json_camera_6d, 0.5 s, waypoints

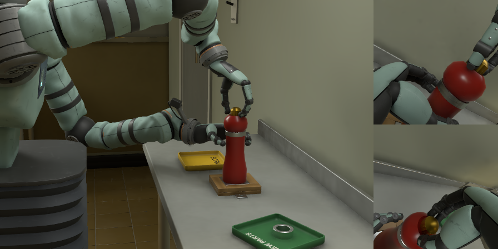R 110 -32 1206, -1 97 22, 77 15 -62, 28, tips 13 19 105, 20 59 106, 5 60 105. L 110 39 1228, 42 32 -85, -91 9 -41, 53, tips 13 -7 105, 20 -72 106, 5 -73 105. Base. Camera 428, 0 -97 -23
{"right": {"position": [0.110, -0.032, 1.206], "rotation": [0.637, -0.164, 0.753, 0.771, 0.150, -0.619], "gripper": 0.028, "thumb": [0.013, 0.019, 0.105], "index": [0.020, 0.059, 0.106], "middle": [0.005, 0.060, 0.105]}, "left": {"position": [0.110, 0.039, 1.228], "rotation": [0.053, -0.942, -0.332, -0.905, 0.095, -0.414], "gripper": 0.053, "thumb": [0.013, -0.007, 0.105], "index": [0.020, -0.072, 0.106], "middle": [0.005, -0.073, 0.105]}, "base": [0.000, 0.000, 0.000]}

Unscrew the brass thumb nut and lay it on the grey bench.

{"right": {"position": [0.111, -0.035, 1.205], "rotation": [0.827, -0.125, 0.548, 0.563, 0.189, -0.805], "gripper": 0.028, "thumb": [0.013, 0.019, 0.105], "index": [0.020, 0.059, 0.105], "middle": [0.005, 0.059, 0.105]}, "left": {"position": [0.109, 0.038, 1.228], "rotation": [0.053, -0.942, -0.332, -0.905, 0.095, -0.415], "gripper": 0.054, "thumb": [0.013, -0.006, 0.105], "index": [0.020, -0.073, 0.106], "middle": [0.005, -0.073, 0.105]}, "base": [0.000, 0.000, 0.000]}
